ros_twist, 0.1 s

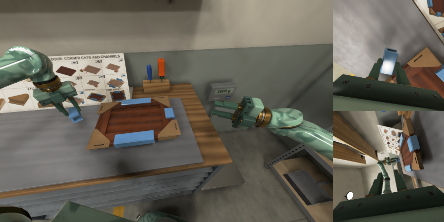R 479 -97 217, 9 100 0, -1 0 -100, 30. L 410 494 149, 0 1 -100, 77 -64 -1, 36. Base. Head 12 45. Camera 158 17 493, 69 15 -71, 21 -98 0

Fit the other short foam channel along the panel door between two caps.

right_twist: {linear: {x: 0.000, y: 0.000, z: 0.000}, angular: {x: 0.00, y: 0.00, z: 0.00}}
right_gripper: {position: 0.030}
left_twist: {linear: {x: -0.012, y: -0.112, z: 0.004}, angular: {x: -0.02, y: 0.02, z: -1.34}}
left_gripper: {position: 0.035}
cmd_vel: {linear: {x: 0.000, y: 0.000}, angular: {z: 0.00}}
head: {pan: 0.00, tilt: 0.00}
